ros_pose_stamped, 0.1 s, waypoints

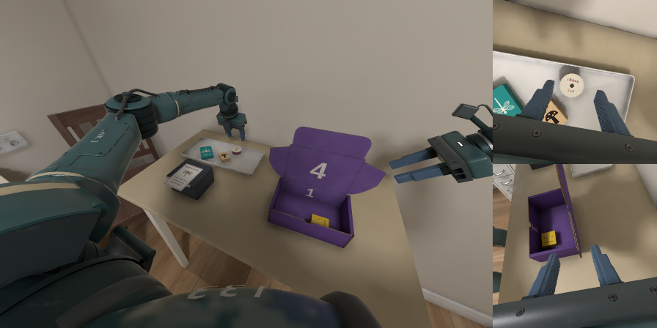R 553 -145 195, -7 70 -71, 99 10 0, 46. L 651 393 95, 31 2 -95, 4 -100 -1, 59. Base. Camera 104 41 468, 68 37 -64, 48 -88 0
right_pose: {position: {x: 0.5526, y: -0.1455, z: 0.1951}, orientation: {x: -0.619, y: -0.686, z: -0.255, w: 0.284}}
right_gripper: {position: 0.0458}
left_pose: {position: {x: 0.6508, y: 0.3926, z: 0.0952}, orientation: {x: -0.988, y: -0.020, z: -0.156, w: 0.006}}
left_gripper: {position: 0.0589}
base: {forward: 0.0000, left: 0.0000, turn_left: 0.000}

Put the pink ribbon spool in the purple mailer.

right_pose: {position: {x: 0.5533, y: -0.1453, z: 0.1947}, orientation: {x: -0.622, y: -0.684, z: -0.256, w: 0.282}}
left_pose: {position: {x: 0.6522, y: 0.3933, z: 0.0822}, orientation: {x: -0.987, y: -0.020, z: -0.156, w: 0.006}}
left_gripper: {position: 0.0669}
base: {forward: -0.0003, left: 0.0001, turn_left: 0.000}
